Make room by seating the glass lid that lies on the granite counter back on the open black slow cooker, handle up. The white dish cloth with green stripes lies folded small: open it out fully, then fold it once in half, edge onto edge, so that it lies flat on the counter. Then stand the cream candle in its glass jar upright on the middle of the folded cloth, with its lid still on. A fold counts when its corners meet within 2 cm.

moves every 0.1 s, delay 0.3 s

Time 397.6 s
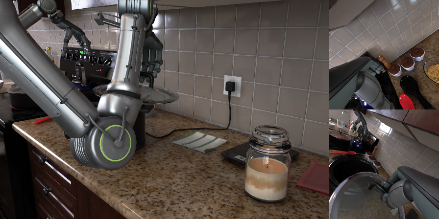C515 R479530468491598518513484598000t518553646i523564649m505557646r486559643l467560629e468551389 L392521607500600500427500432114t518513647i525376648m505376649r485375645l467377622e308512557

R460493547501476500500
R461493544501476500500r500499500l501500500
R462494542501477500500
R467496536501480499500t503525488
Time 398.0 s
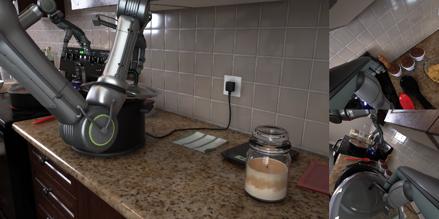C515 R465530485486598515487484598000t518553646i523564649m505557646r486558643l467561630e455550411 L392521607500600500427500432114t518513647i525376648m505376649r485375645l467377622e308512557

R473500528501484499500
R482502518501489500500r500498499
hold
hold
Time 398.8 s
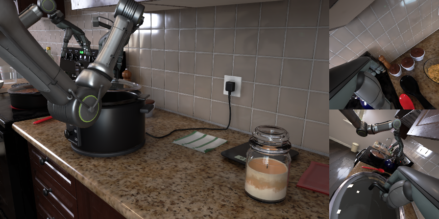C515 R448531505483598509454483587000t518553646i523564649m505557646r485557643l467561630e442543430 L392521607500600500427500432114t518513647i525376648m505376649r485375645l467377622e308512557

R498505499501493496500
R497511499502488494500
R496515499502486493500
R497515499502486494500
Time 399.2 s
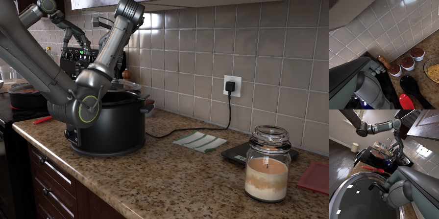C515 R448531505483598510453483587000t518553646i523564649m505557646r485557643l467561630e442543430 L392521607500600500427500432114t518513647i525376648m505376649r485375645l467377622e308512557

R497514499501489496500
R498511499501492497500l500499500
R499509498500495499500
R500505498500497499500
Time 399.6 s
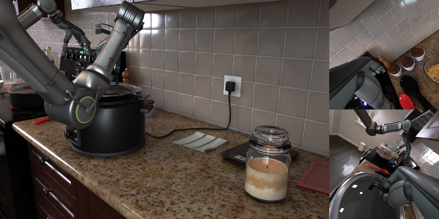C515 R447536505488599510441485579000t518553646i523564649m505557646r485557643l467561630e440543430 L392521607500600500427500432114t518513647i525376648m505376649r485375645l467377622e308512557

hold
Rt504525488
Ri501480491
hold
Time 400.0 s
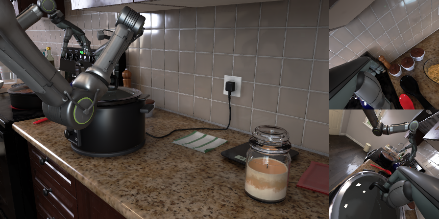C515 R447539505490599509435486574000t518553646i523564649m505557646r485557643l466560630e439544430 L392521607500600500427500432114t518513647i525376648m505376649r485375645l467377622e308512557

Ri499481492
Rt502525488i496484493l501499500
R501500497i497483493
R502500497i500481492
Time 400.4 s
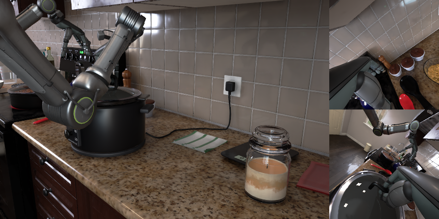C515 R447540505490599509434486574000t520553646i527563649m505556646r485557643l467560630e439543430 L392521607500600500427500432114t518513647i525376648m505376649r485375645l467377622e308512557

R502500496500500499500l502498499
R502500496
hold
hold
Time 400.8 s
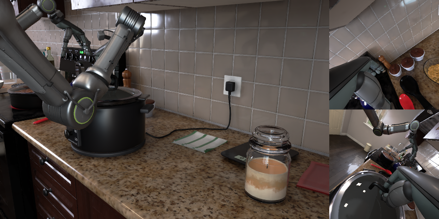C515 R447540505490599509434487574000t519554645i524564649m505556646r485557643l466560630e439544430 L392521607500600500427500432114t518513647i525376648m505376649r485375645l467377622e308512557

Rl501499500
hold
Rr501500500
R501501499t502519492i499485494m500497499
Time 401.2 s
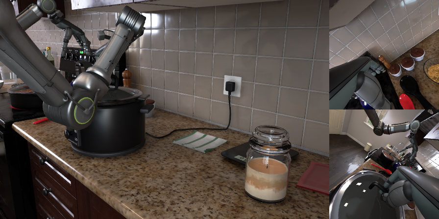C515 R448540505491599509434487574000t519554645i525564649m505556646r485557643l466560630e440544430 L392521607500600500427500432114t518513647i525376648m505376649r485375645l467377622e308512557

Rt501506498i500495499m500499500r499500500l501500500
Rt500499500i500501500m500501500r499500500l500501500
R500501498r499501500
Rl500501500
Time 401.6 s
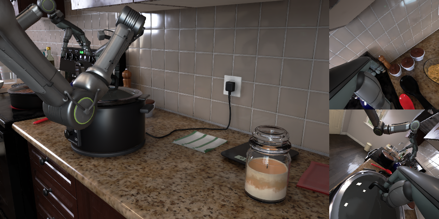C515 R448540505491599509434487574000t519554645i525564649m505556646r486557643l466560630e440544430 L392521607500600500427500432114t518513647i525376648m505376649r485375645l467377622e308512557

Rt500499500i500500499m500502500r500502500l500502500
Rt499497500i500502500m500504500r500504500l500503500
Rt499491501i500506500m500511502r499511501l501509500
Rt499486502i500509500m500510501r500514501l501511500
